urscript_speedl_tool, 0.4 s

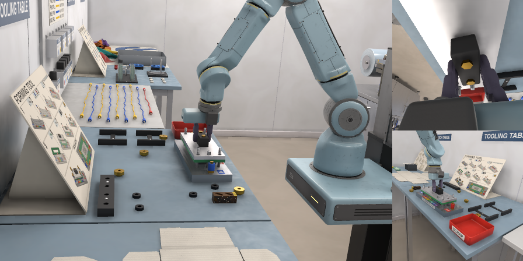R 58 399 1328, -3 99 13, -98 0 -20, 27. Base. Camera 480, 2 27 96, 100 -7 0

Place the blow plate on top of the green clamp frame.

speedl(in_tool([0.000, 0.000, 0.005, 0.00, 0.00, 0.00]), a=5)
rq_move(108)
set_base([0.000, 0.000, 0.000])
